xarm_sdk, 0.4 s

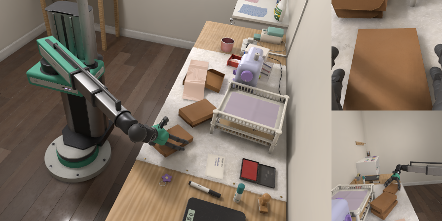R 308 775 37, -69 44 -57, 54 84 0, 126, tips 18 -74 147, 18 74 147, -18 74 147, -18 -74 147. Camera 1249 977 1007, -74 -19 -65, -30 95 5
arm.set_servo_cartesian([308.0, 774.9, 36.5, -180.0, -54.9, 147.6])
arm.set_gripper_position(850)
arm.move_thumb(18.4, -74.1, 146.5)
arm.move_index(18.4, 73.7, 146.7)
arm.move_middle(-18.4, 73.8, 146.7)
arm.move_ring(-18.4, -73.8, 146.8)

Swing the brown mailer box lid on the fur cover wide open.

arm.set_servo_cartesian([325.0, 763.3, 40.3, -186.2, -55.9, 140.6])
arm.move_thumb(18.4, -73.8, 146.7)
arm.move_index(18.4, 73.6, 146.7)
arm.move_middle(-18.4, 73.9, 146.8)
arm.move_ring(-18.4, -73.9, 146.9)
